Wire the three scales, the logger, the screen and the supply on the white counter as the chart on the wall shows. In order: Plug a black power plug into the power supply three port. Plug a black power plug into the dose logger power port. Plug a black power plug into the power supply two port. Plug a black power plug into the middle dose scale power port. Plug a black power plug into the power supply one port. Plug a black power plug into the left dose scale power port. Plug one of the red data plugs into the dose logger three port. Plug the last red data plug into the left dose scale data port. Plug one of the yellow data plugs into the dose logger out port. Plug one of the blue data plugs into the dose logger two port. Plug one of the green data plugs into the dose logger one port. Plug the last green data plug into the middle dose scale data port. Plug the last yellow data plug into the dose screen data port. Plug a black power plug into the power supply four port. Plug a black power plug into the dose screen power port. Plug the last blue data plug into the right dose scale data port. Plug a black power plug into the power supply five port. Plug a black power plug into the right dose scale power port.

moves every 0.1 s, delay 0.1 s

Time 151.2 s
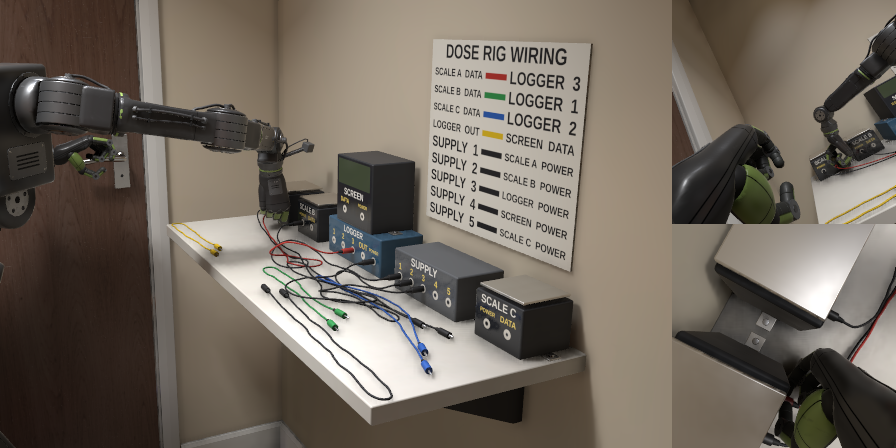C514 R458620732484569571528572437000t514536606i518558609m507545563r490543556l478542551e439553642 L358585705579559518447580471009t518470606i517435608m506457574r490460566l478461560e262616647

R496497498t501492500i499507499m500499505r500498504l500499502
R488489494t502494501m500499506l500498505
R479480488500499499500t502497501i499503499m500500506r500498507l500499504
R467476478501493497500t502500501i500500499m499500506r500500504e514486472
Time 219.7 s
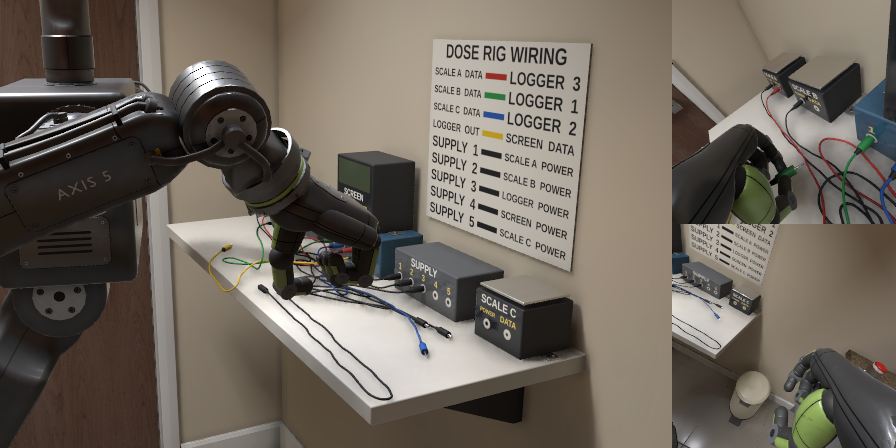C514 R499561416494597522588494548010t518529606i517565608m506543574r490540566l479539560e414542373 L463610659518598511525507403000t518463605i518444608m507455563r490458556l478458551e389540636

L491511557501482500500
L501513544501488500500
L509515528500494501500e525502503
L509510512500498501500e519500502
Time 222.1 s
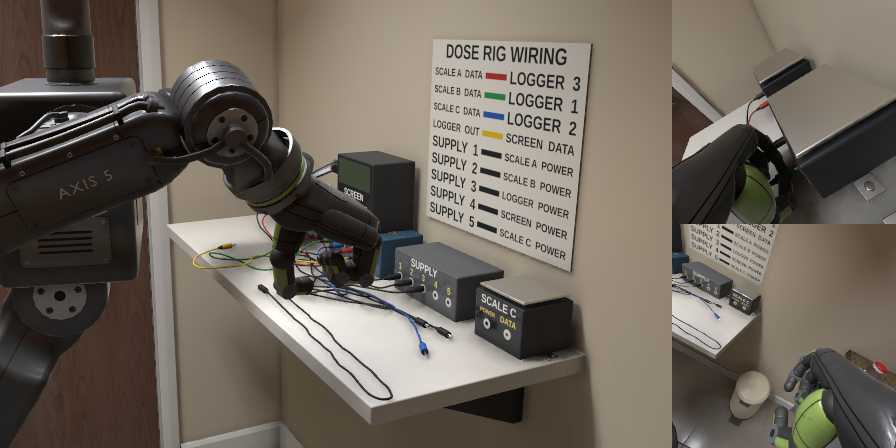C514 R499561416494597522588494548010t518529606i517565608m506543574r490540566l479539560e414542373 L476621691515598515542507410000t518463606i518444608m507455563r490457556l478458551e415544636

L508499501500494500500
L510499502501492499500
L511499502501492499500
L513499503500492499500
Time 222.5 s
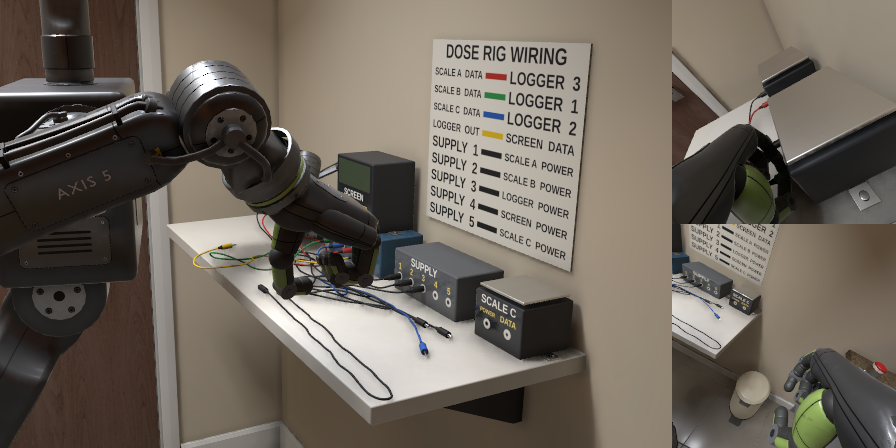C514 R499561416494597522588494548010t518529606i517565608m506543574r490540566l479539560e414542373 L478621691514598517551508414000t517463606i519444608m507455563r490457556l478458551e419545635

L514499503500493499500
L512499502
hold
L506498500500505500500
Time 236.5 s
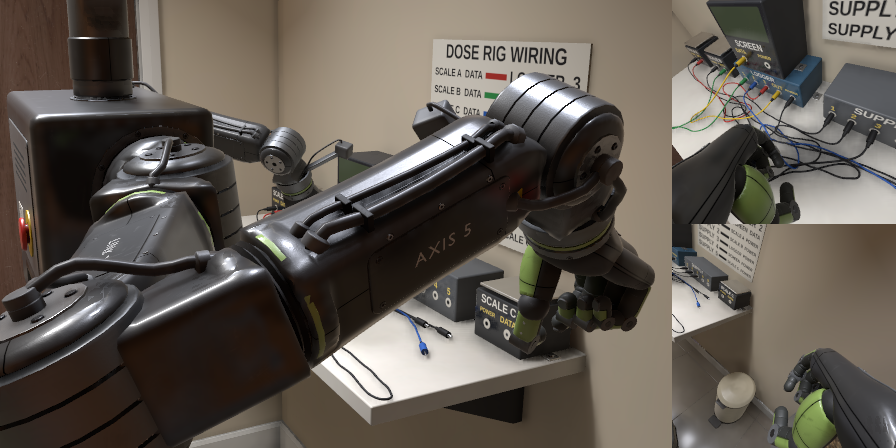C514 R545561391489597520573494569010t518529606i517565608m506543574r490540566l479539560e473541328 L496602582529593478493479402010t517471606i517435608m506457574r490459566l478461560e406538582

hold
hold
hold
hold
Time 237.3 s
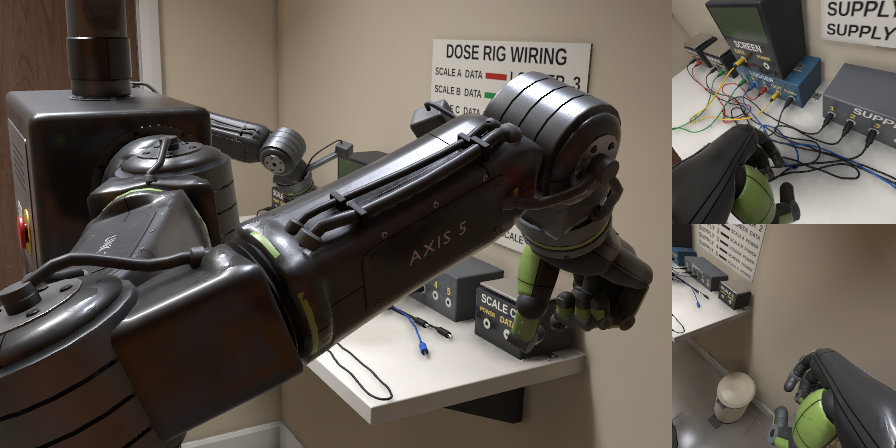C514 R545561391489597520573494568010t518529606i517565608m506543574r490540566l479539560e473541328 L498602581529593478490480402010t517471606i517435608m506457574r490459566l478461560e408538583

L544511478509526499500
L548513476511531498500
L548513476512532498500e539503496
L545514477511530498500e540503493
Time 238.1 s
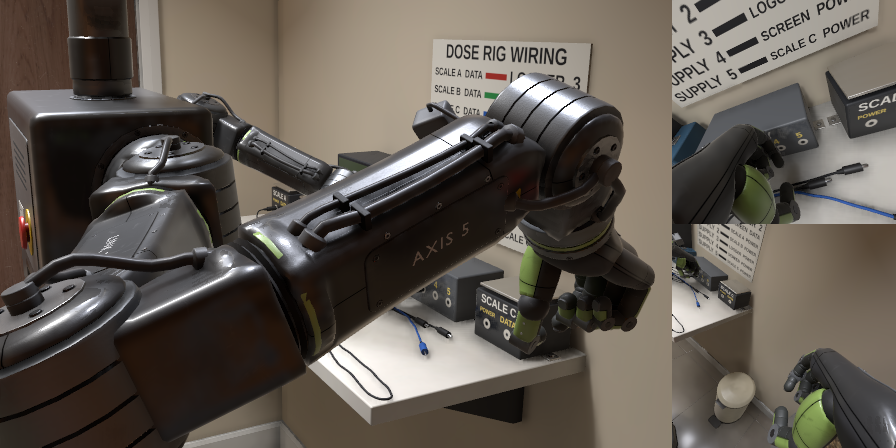C514 R546561391489597520573494568010t518529606i517565608m506543574r490540566l479539560e473541328 L534614564518597486425504433010t517471606i517435608m506457574r490459566l478461560e439542580

hold
L498499501
hold
hold
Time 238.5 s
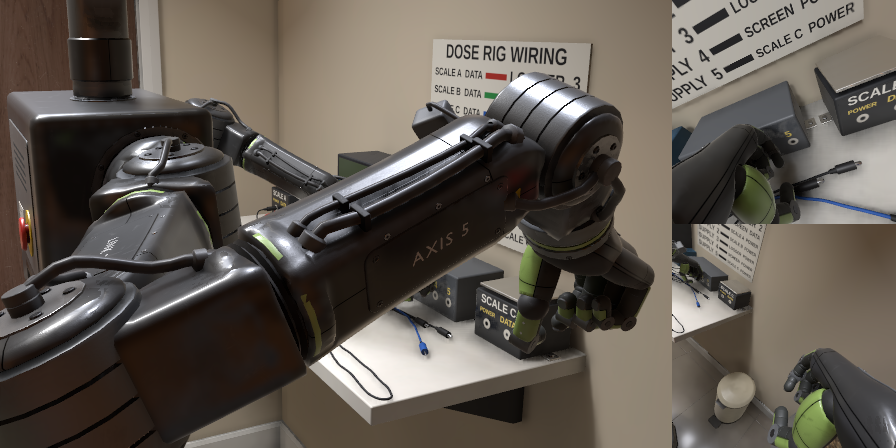C514 R545561391489597520573494568010t518529606i517565608m506543574r490540566l479539560e473541328 L535618563518597486424505436010t517471606i517435608m506457574r490459566l478461560e441544579

hold
hold
L498499501
hold
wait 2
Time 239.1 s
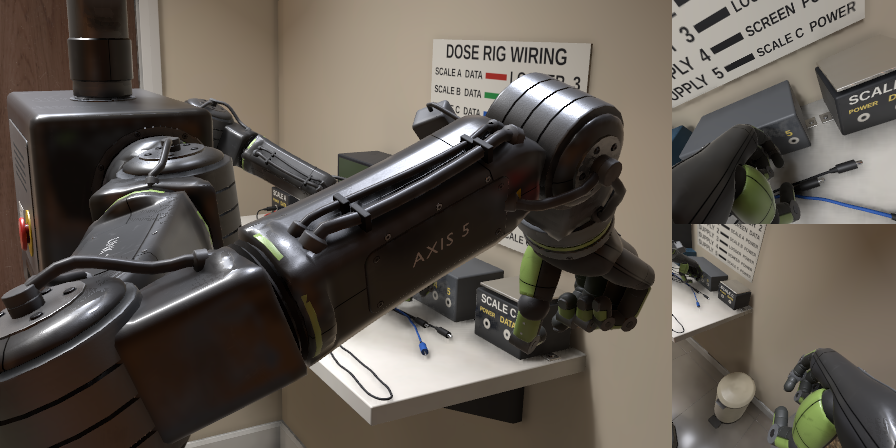C514 R546561391489597520573494568010t518529606i517565608m506543574r490540566l479539560e473541328 L535618563518597486424505435010t517471606i517435608m506457574r490459566l478461560e440544579

L501507495500507500500t500498500i500502499
L503515490500514500500t500493498i501507497m500500498r500500498l501500498
L503520491500514500500t500497499i500503499m500500499r500500499l501500500
L502520494500510500500t501493497i501507497m500500498r500500498l501499498
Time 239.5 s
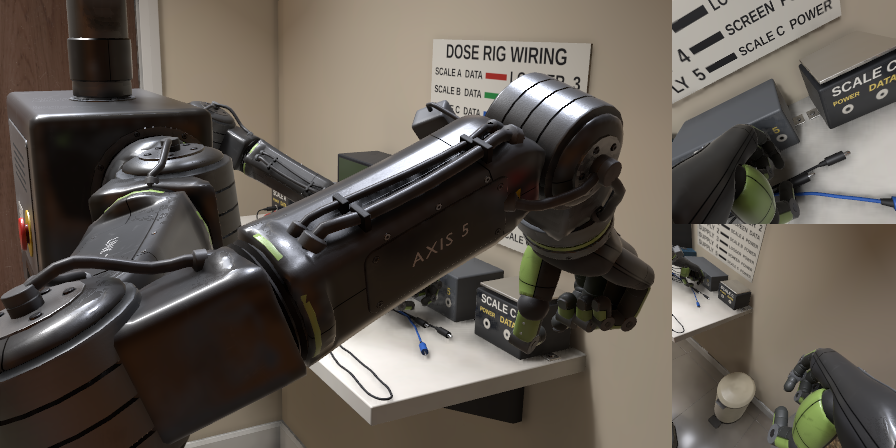C514 R545561391489597520573494568010t518529606i517565608m506543574r490540566l479539560e473541328 L536622561516597484416505446004t517467605i518439606m506457573r490459565l479461559e441545579

L500516496500505500500t500501500i500501500m500500501r500500501l500500501
L499509499t501496499i501505499m500500498r500500498l500500498
L498505500t500504503i499496503m500500502r500500501l500500501
Ll500500501
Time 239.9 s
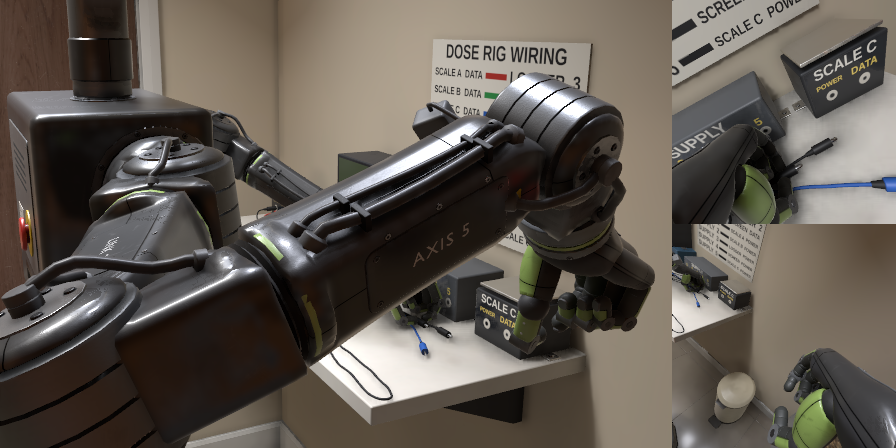C514 R546561391489597520573494568010t518529606i517565608m506543574r490540566l479539560e473541328 L536628559515597483413505452001t518465604i519442606m506457572r490459564l479461558e443548578

Li499495502
Lt499505502i499496501
Lt499505502
hold
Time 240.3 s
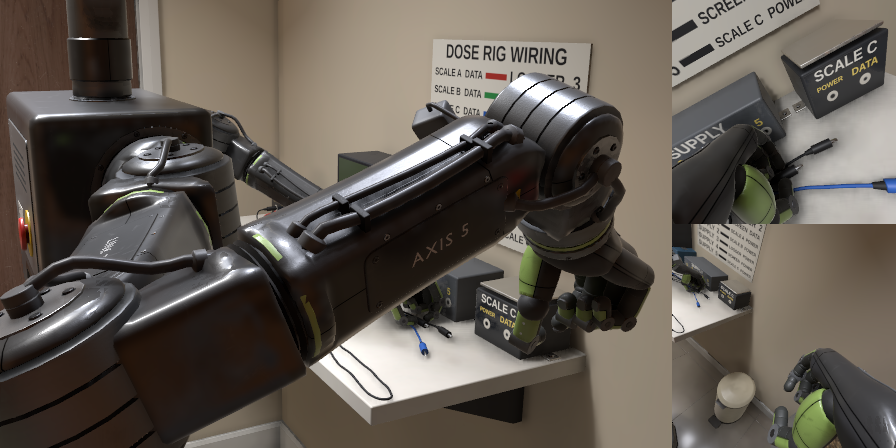C514 R545561391489597520573494568010t518529606i517565608m506543574r490540566l479539560e473541328 L537628559515597483413505451005t518467605i518437608m506457574r490459566l478461560e443548578

Lt499504503
Lt499504503
Li500500501
hold
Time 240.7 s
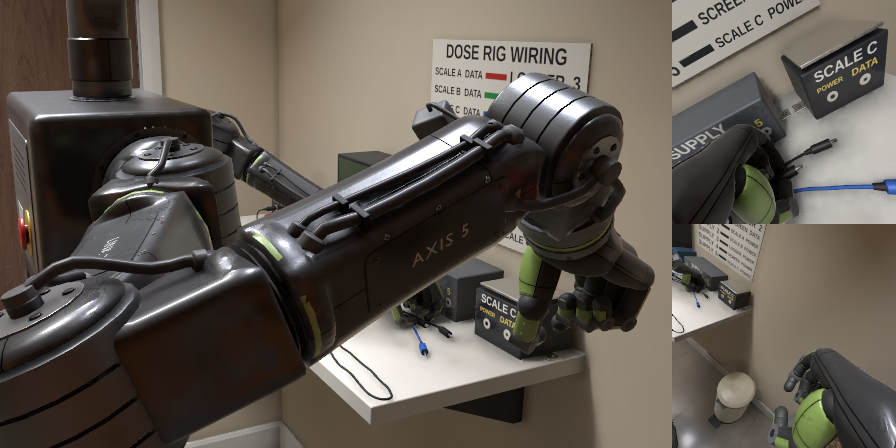C514 R545561391489597520573494568010t518529606i517565608m506543574r490540566l479539560e473541328 L537628559515597483413505451006t517468606i518436608m506457574r490459566l478461560e443548578

Lt500505503
Lt500498501i501505500
L498501500t500497501i501506500
Lt500497500
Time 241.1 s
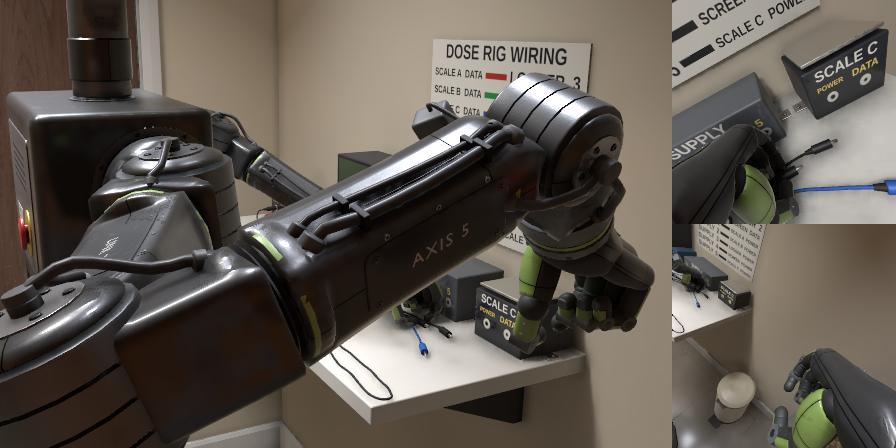C514 R545561391489597520573494568010t518529606i517565608m506543574r490540566l479539560e473541328 L537628559515597483413505451004t518467606i518439608m506457574r490459566l478461560e443548578

Lt500498500i500506500
Lt500499500i500501500
Lt501493496i502510495m500500498r500500499l501500499
L498501501t502482489i504518488m500500497r500500497l501500497
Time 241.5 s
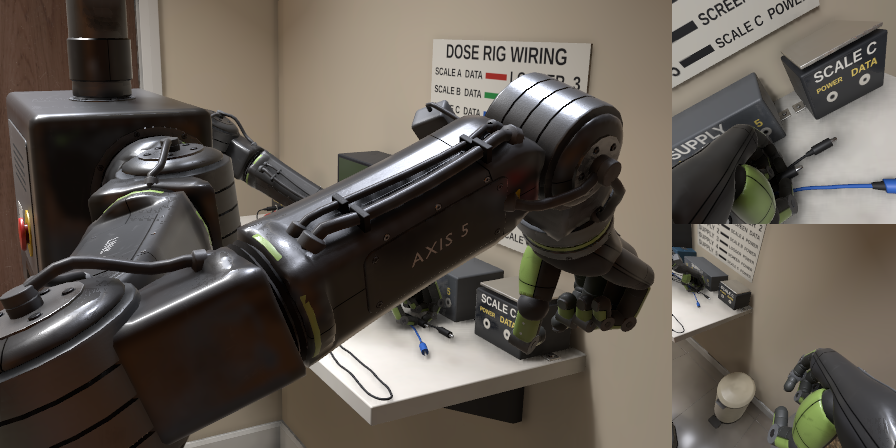C514 R545561391489597520573494568010t518529606i517565608m506543574r490540566l479539560e473541328 L537628559515597483413505451001t518466607i518443608m506457574r490459566l478461560e443548578

Lt503475483i505524481m500500497
Lm500500497r500500497
Lm500500497r500500497l501500497
Lm500500497
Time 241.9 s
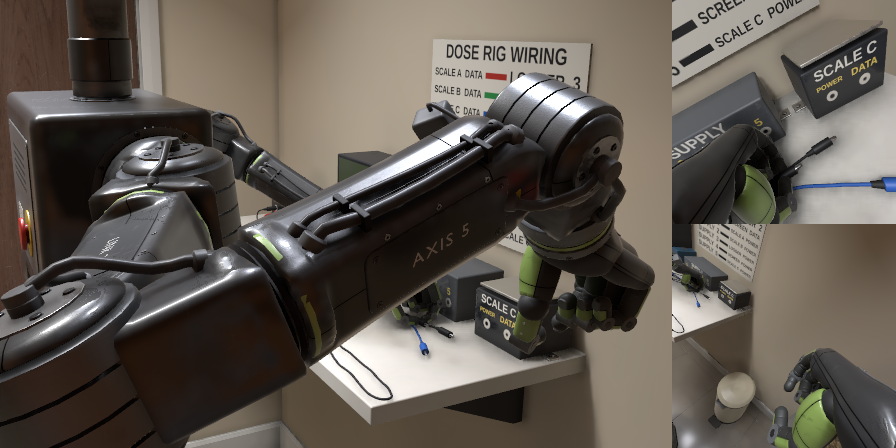C514 R545561391489597520573494568010t518529606i517565608m506543574r490540566l479539560e473541328 L536628559515597483413505451000t518464606i519444608m506457571r490459563l479461557e443548578

Lt503476483i505524481m500500497r500500497
Lm500500497r500499497l500500498
hold
Lm500500497r500499497l500499498
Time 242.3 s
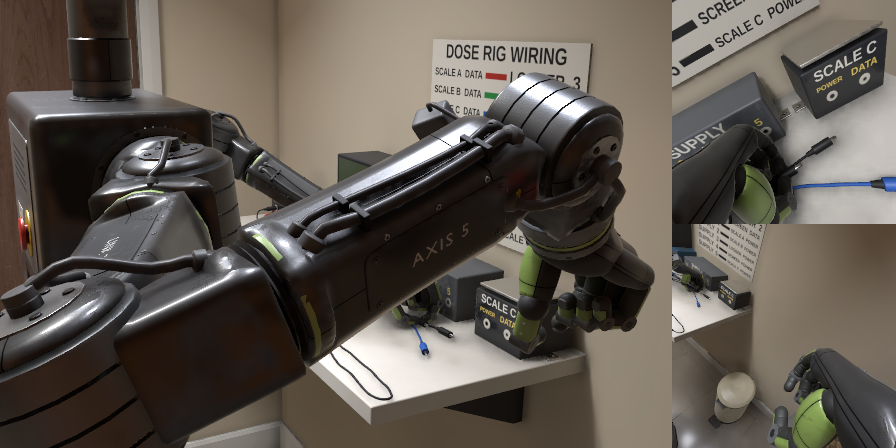C514 R545561391489597520573494568010t518529606i517565608m506543574r490540566l479539560e473541328 L536628559515597483413505451000t518463606i519444608m506457567r490459559l479461554e443548578

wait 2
Lm500499498r500499499l500499499
hold
L499499501
L498489501
L498475501e496484503
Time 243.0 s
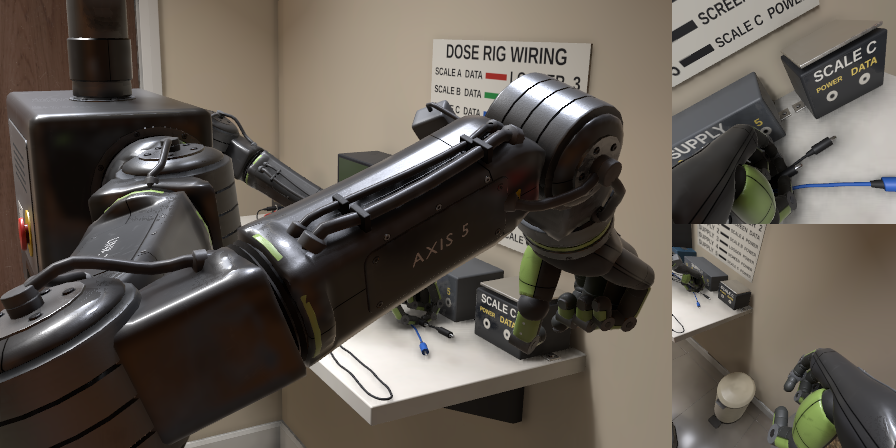C514 R545561391489597520573494568010t518529606i517565608m506543574r490540566l479539560e473541328 L536628559515597483413505451000t518463606i519444608m506456563r490458557l478459551e443548578

L494467502501499500500e491478505
L488469503501497500500e485483506
L485479503501485500500e491494503
L487488503503471499500e503502499
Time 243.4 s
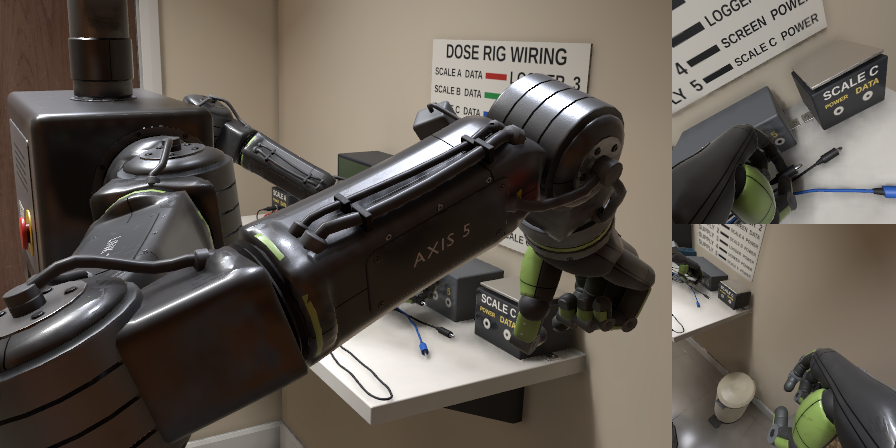C514 R546561391489597520573494568010t518529606i517565608m506543574r490540566l479539560e473541328 L534617560515598484414505450000t518463606i519444608m506456563r490458556l478459551e439542580

L488496503504464498500e514509495
L490498502504462498500e524509491
L491499501504461498500e530509488
L492499500504462499500e534511484
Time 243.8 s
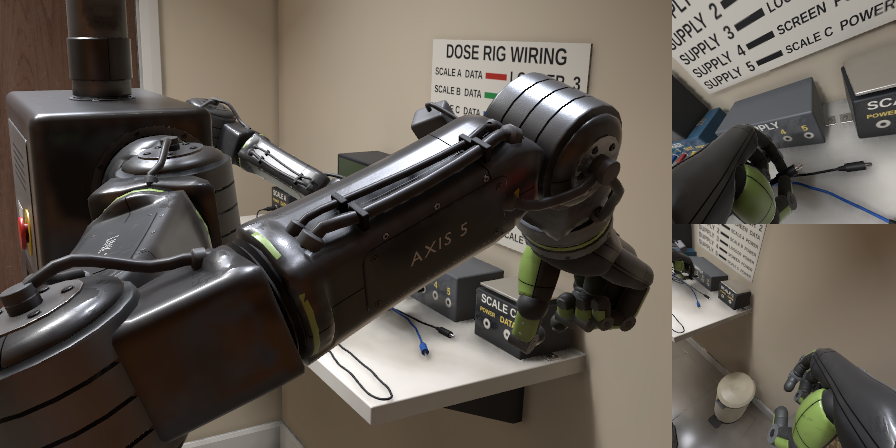C514 R545561391489597520573494568010t518529606i517565608m506543574r490540566l479539560e473541328 L529614562521598498448510415000t518463606i519444608m506456563r490458556l478459551e443544578

L491500501504462499500e535512481
L492501501504461499500e534513479
L493504503504461499500e532516477
L495506504504462499500e530518475
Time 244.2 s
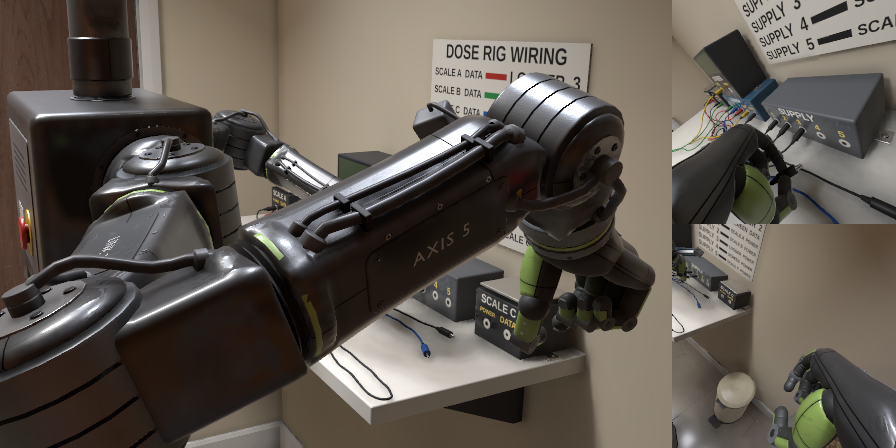C514 R546561391489597520573494568010t518529606i517565608m506543574r490540566l479539560e473541328 L525614563519597516501516401000t518463606i519444608m506456563r490458556l478459551e457549571

L500508505503470500500e525515477
L506510506502481500500
L505507505501490500500
hold
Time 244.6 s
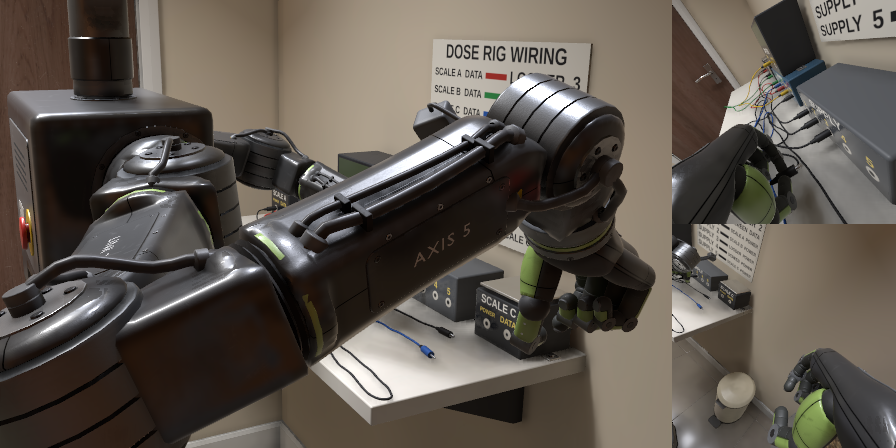C514 R546561391489597520573494568010t518529606i517565608m506543574r490540566l479539560e473541328 L526617565509596527543521412000t518463606i519444608m506456563r490458556l478459551e468555562

hold
L507500505500501500500
L515502510500502501500
L517503511499502502500
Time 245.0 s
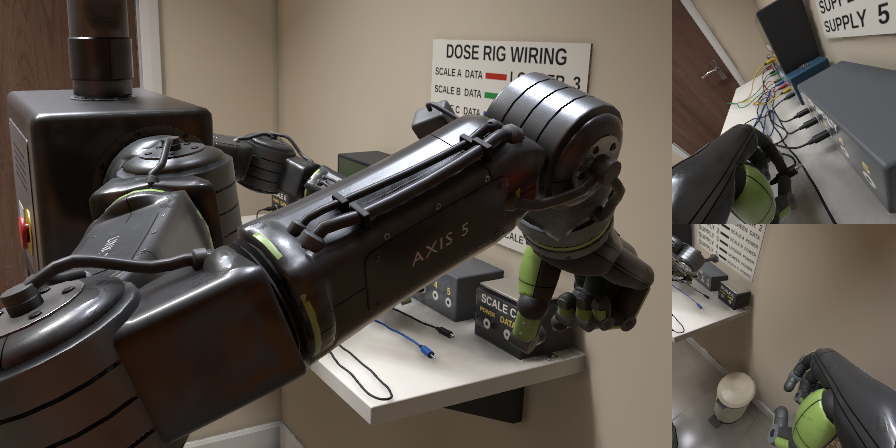C514 R545561391489597520573494568010t518529606i517565608m506543574r490540566l479539560e473541328 L527618567508596528546521414000t518463606i519444608m506456563r490458556l478459551e469556561

L516504510499502502500
L514505509
L511505507
L508504505
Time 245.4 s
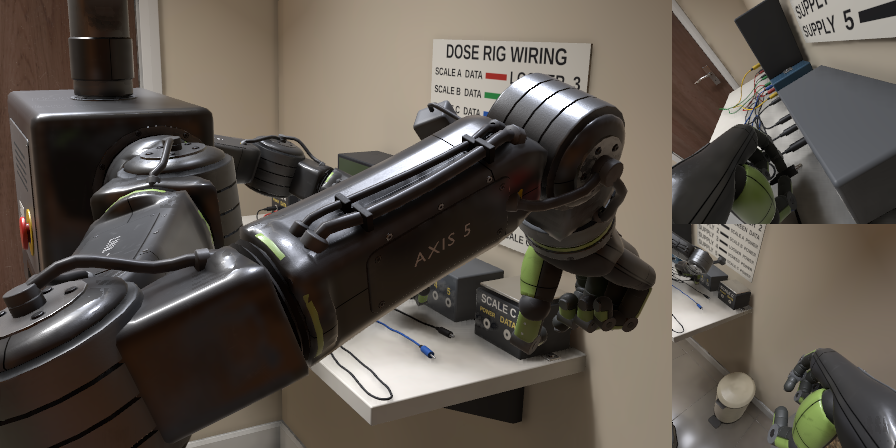C514 R546561391489597520573494568010t518529606i517565608m506543574r490540566l479539560e473541328 L535621571506596526543521412000t518463606i519444608m506456563r490458556l478459551e473556556

L506502504
L505500503
L505499503
L506499503500497499500
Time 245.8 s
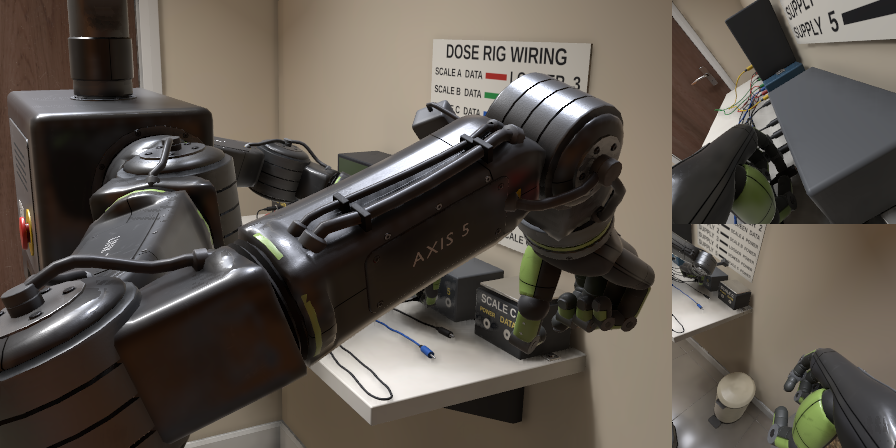C514 R546561391489597520573494568010t518529606i517565608m506543574r490540566l479539560e473541328 L538622573506596527543521412000t518463606i519444608m506456563r490458556l478459551e476557553

L506500503501493498500
L507500503501491498500
L509500503501490498500i506525480m500499500r499499499l500499500
L510499504501491497500
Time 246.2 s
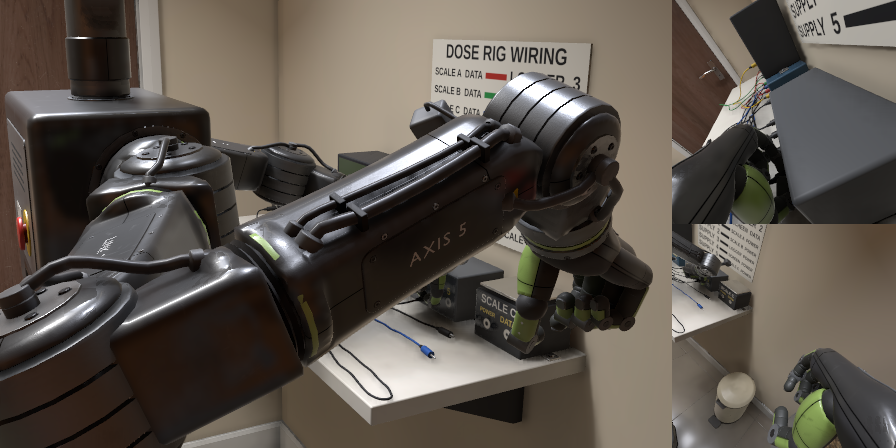C514 R545561391489597520573494568010t518529606i517565608m506543574r490540566l479539560e473541328 L540622573505596528551521417000t516463605i519443609m506456563r490458556l478459551e479559549

L510499504501492497500
L508500504
hold
L504500503499506501500
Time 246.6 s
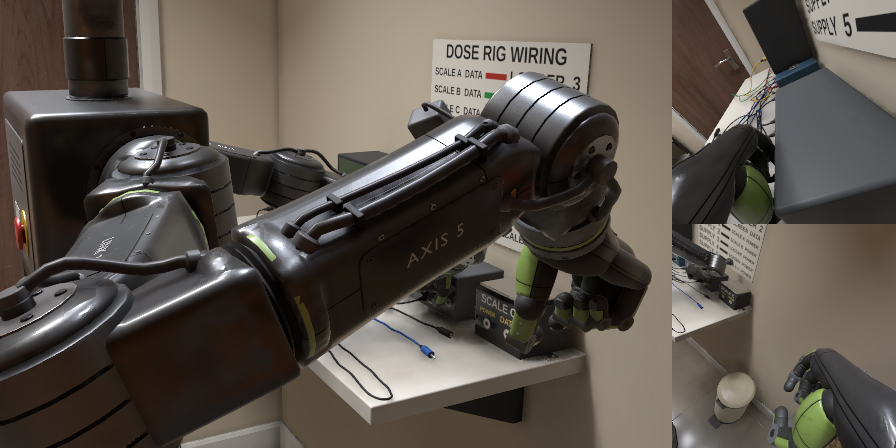C514 R545561391489597520573494568010t518529606i517565608m506543574r490540566l479539560e473541328 L542622574505595530561521423000t513462605i518443609m506455563r490457556l478458551e483560542

L501500503499510502500e492493516
L501500502499508502500
hold
L502500501500501500500
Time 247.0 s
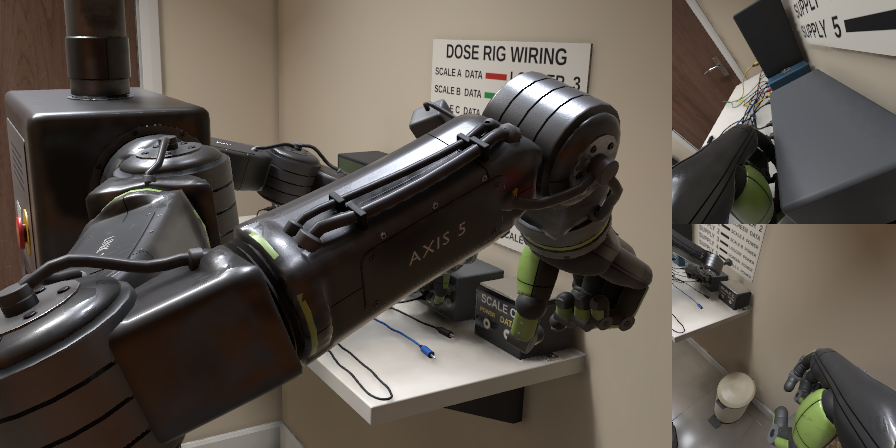C514 R545561391489597520573494568010t518529606i517565608m506543574r490540566l479539560e473541328 L541622574506596528553521418000t514462605i518443609m506455563r490457556l478458551e481558547

hold
hold
L500500501t505482488i505521486
L497499500t502493497i502508496
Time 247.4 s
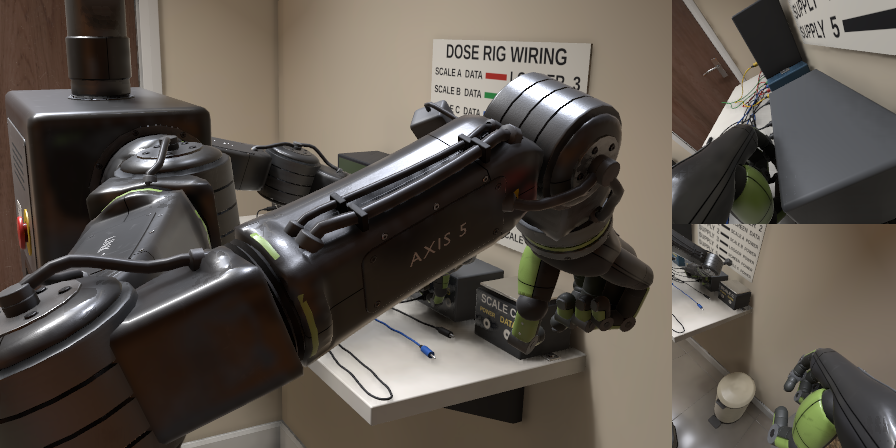C514 R545561391489597520573494568010t518529606i517565608m506543574r490540566l479539560e473541328 L541622574506596528553521418000t514462605i518443609m506455563r490457556l478458551e480558547

Lt500501500i500499500
Lt499503500i499497500
Lt499505500i499495500
L496498499t501509501i499492499m500501505r500502504l501502502
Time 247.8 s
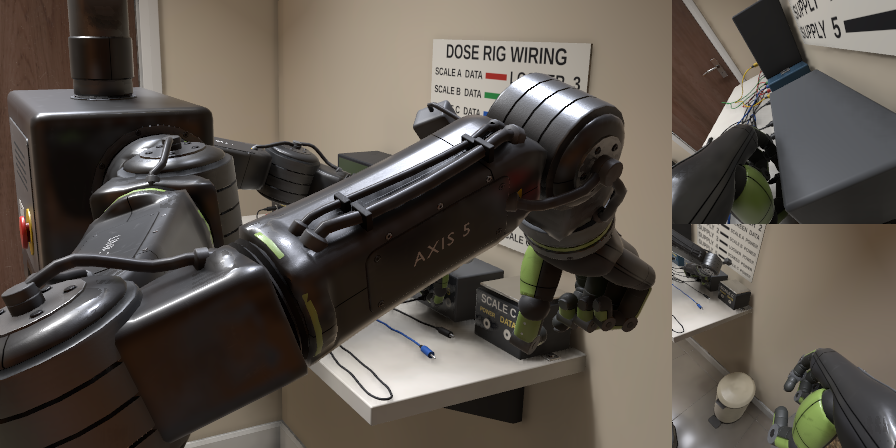C514 R546561391489597520573494568010t518529606i517565608m506543574r490540566l479539560e473541328 L541622574506596528552521417001t515464606i518441609m506455563r490457556l478458551e480558548

L487489495t502507501i499493499m500500506r500501503l500501503
L478480490500501500500t503503501i500497499m500500506r500502507l501502506
L472479486499509500500m500500506r500500504l500500504
L469482483498517500500t501499500m500501505l500501502
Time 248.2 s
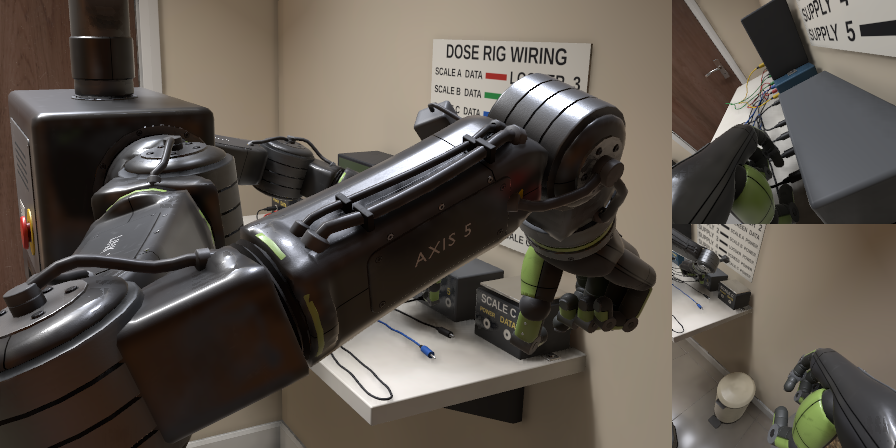C514 R546561391489597520573494568010t518529606i517565608m506543574r490540566l479539560e473541328 L536618571506596528552521417012t516472607i517434608m506455568r490459560l478460554e476556554

L469485481497523500500i500501500m500501504r500500502l500500502e469485533
L473487478496531501500r500500502e468483530
L480490475495539501500e465483528
L490493474495542501500r500500502l501500501e467486523
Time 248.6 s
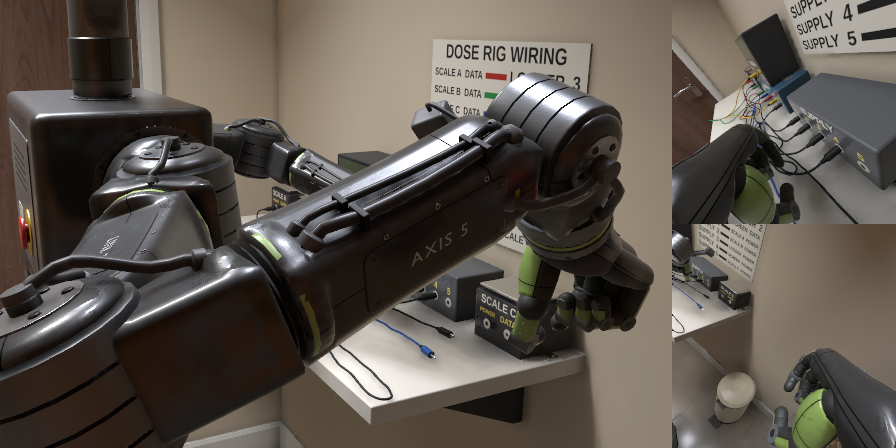C514 R545561391489597520573494568010t518529606i517565608m506543574r490540566l479539560e473541328 L525611562514597521520518404010t517471607i518435608m506456574r490459564l478460558e462549568

L502496477495542501500l501500501e473486517
L517500486496542501500
L529504495496542501500r500501501l500501501
L536507502495543501500
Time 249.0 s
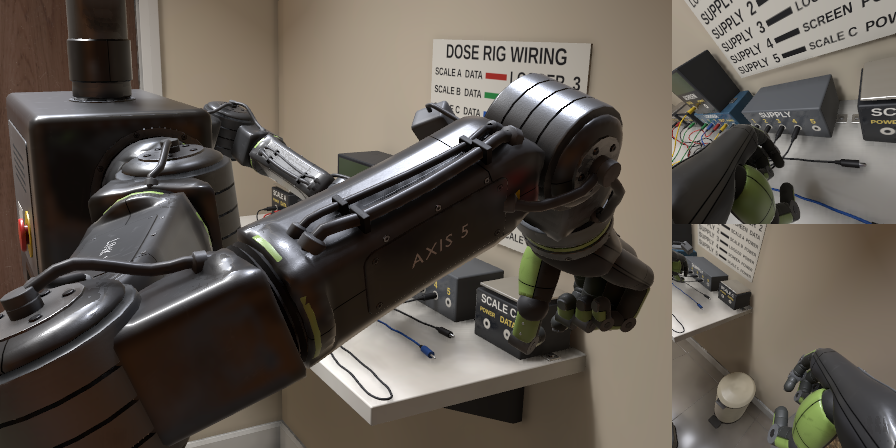C514 R545561391489597520573494568010t518529606i517565608m506543574r490540566l479539560e473542328 L526610552521598502459511410010t517471607i518435608m506456574r490459565l479460559e450544576

L535511504495540501500e493497503
L528517505496529499500e502500499
L520518503498518498500
L509512502499508499500
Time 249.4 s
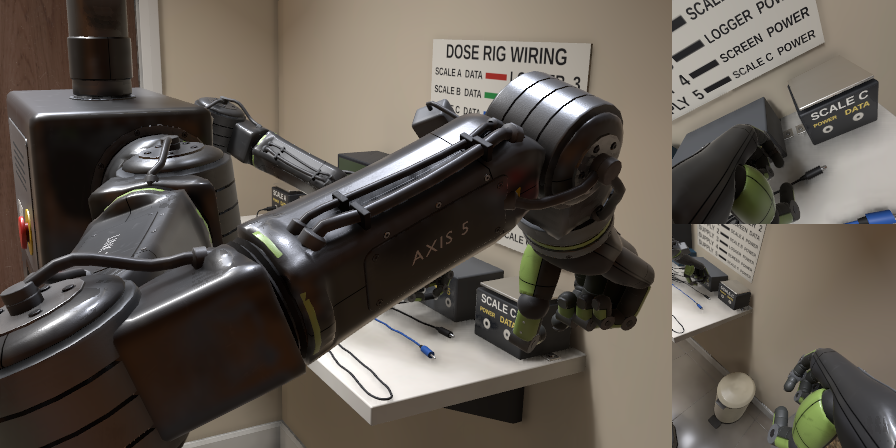C514 R546561391489597520573494568010t518529606i517565608m506543574r490540566l479539560e473541328 L540615552516597485417505445010t517471607i518435608m506456574r490460566l478461560e447543577

hold
L499499501
hold
L501502500
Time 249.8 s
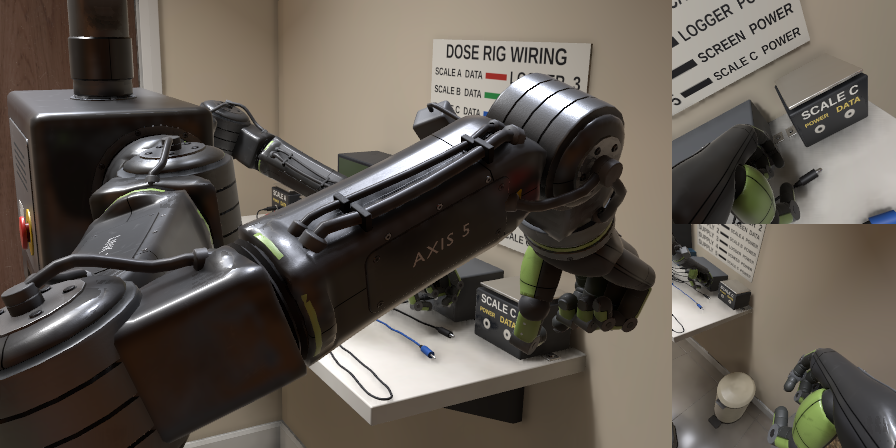C514 R546561391489597520573494568010t518529606i517565608m506543574r490540566l479539560e473541328 L543618552516597483413505451010t517471607i518435608m506456574r490460566l478461560e448544577

L504509494500498500500
L507516490500497501500
L506520491499497501500
L504519494500497500500
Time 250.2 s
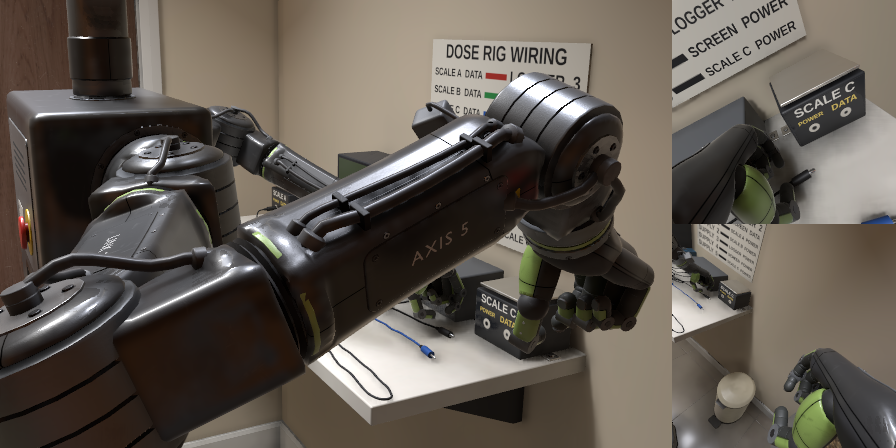C514 R545561391489597520573494568010t518529606i517565608m506543574r490540566l479539560e473541328 L545622550515597483414505449010t517471607i518435608m506456574r490460566l478461560e451547575

L501514497
L499509500
L498503501
hold
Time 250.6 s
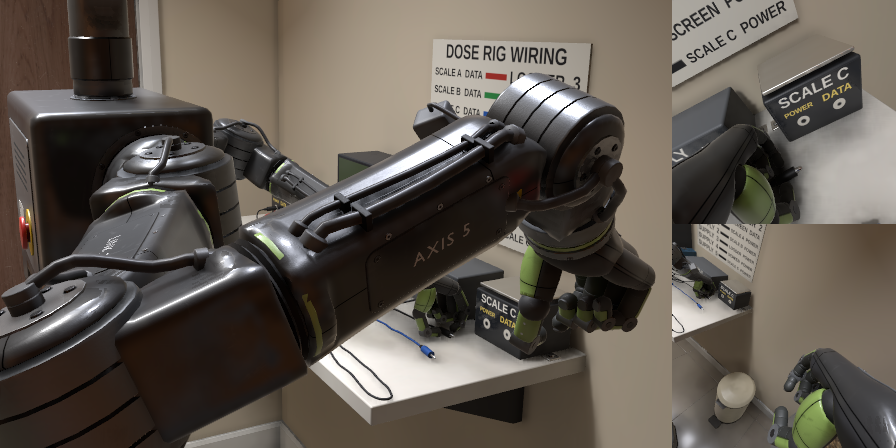C514 R546561391489597520573494568010t518529606i517565608m506543574r490540566l479539560e473541328 L546628548516597484415505447010t517471606i518435608m506456574r490460566l478461560e454552573

hold
L499500501t500499501i500503500
L499498501t500496501i501505500
Li501505500
L498498501t500496500i501505500
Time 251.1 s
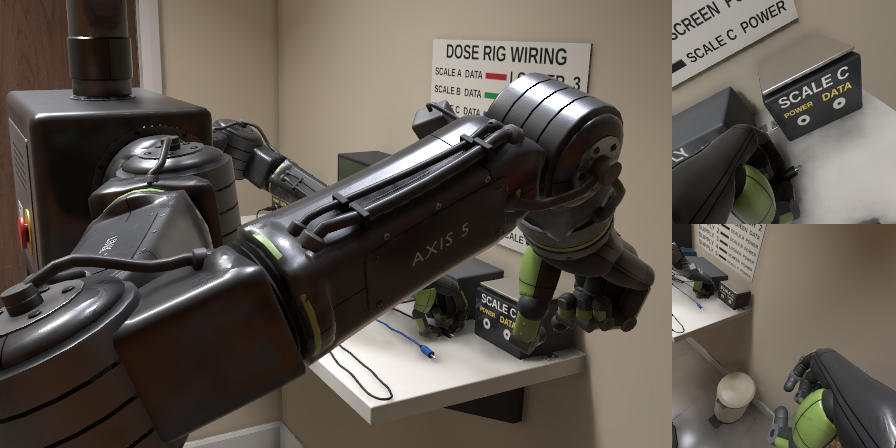C514 R546561391489597520573494568010t518529606i517565608m506543574r490540566l479539560e473541328 L546628548516597484416504447007t518469606i518438608m506456574r490460566l478461560e454552573

Li500505500
Li500505500
L499499500t500499498i500504497
Lt502488492i503512491m500500498r500500497l501499498
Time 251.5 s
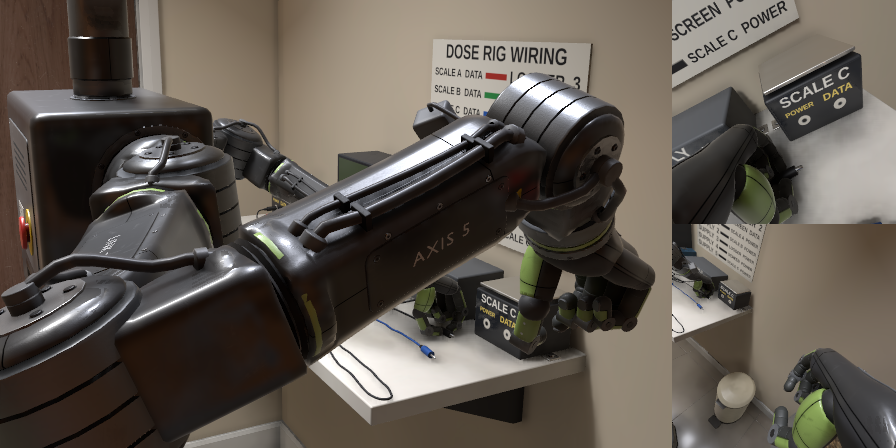C514 R546561391489597520573494568010t518529606i517565608m506543574r490540566l479539560e473541328 L546628549516597484416505447001t517466607i518443609m506456574r490460566l478461560e454552573

Lt503479486i505519485m500500497
Lt503477485i505520484m500500497r500500497l501499497
Lt503476485i505522484m500500497r500500497l501500497
L498490501m500500497r500500497e499492502
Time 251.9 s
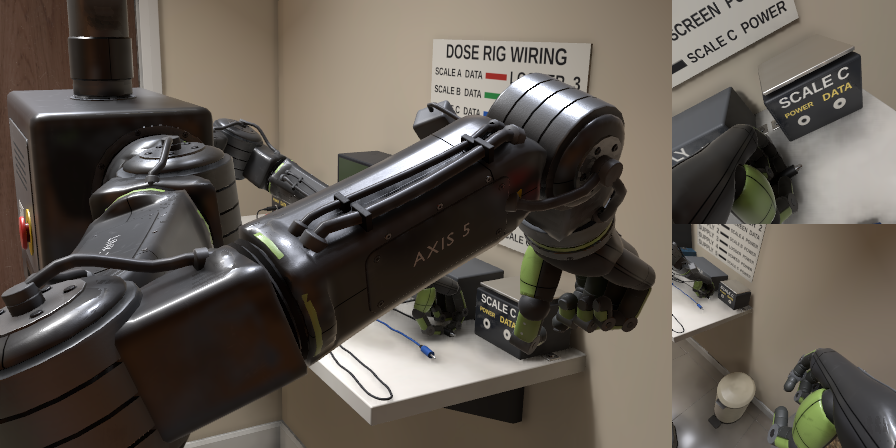C514 R546561391489597520573494568010t518529606i517565608m506543574r490540566l479539560e473541328 L546628549516597484416505447000t518464605i519444607m507456571r490460564l479460558e454552573

L497474502500498500500i505523483m500500497r500500497l500500498e496482505
L487463509500493499500m500500497r500500497l500500498e486480510
L471461520500486500500e473481515
L458467530500480500500m500500497r500499497l500499498e463484517
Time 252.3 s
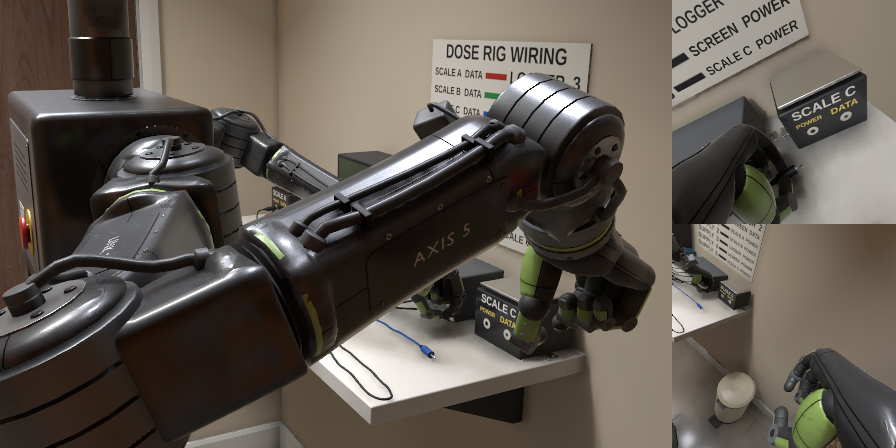C514 R546561391489597520573494568010t518529606i517565608m506543574r490540566l479539560e473541328 L544619550517597484418505443000t518464606i519444608m507456568r490460560l479460555e451546575

L451477536500476500500e460489515
L451484541500473500500i505523481m500500497l500499498e461493512
L455487545500470500500e467496508
L459487549500468501500m500499498r500499499l500499499e471496506
